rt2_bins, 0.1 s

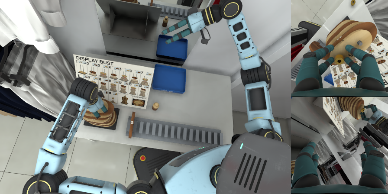R 585 -84 475, 23 74 -64, -52 65 56, 112, tips 19 -66 131, 19 66 131, -19 66 131, -19 -66 131. L 448 296 273, 1 0 -100, 95 32 1, 26, tips 18 21 131, 19 -21 131, -19 -22 131, -19 21 131. Base. Camera 203 226 1006, 28 -20 -94, -35 -93 9

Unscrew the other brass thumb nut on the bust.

0 128 128 128 128 128 128 0 128 128 128 128 128 128 128 128 128 128 128 128 128 128 128 128 128 128 215 128 127 128 128 129 128 128 129 128 128 127 128 128 128 128
